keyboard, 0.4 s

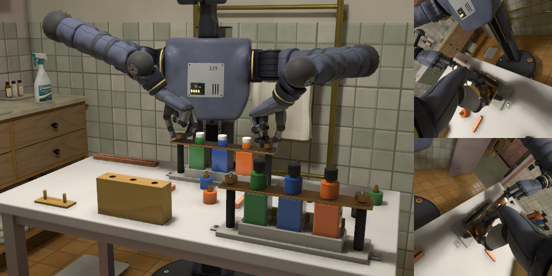R -76 300 1281, 0 100 0, 100 0 -8, 18, tips 14 30 124, 24 63 125, 6 63 124, -10 42 56, -22 41 51. L 165 301 1180, 0 100 0, 62 0 -79, 19, tips 14 -30 124, 24 -63 125, 5 -64 125, -10 -42 56, -22 -42 51. Base. Camera 1277, 0 24 97, 100 0 0

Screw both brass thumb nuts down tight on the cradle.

R> r1 e19 x15 L> e18 x15 thumb 1 -1 -1
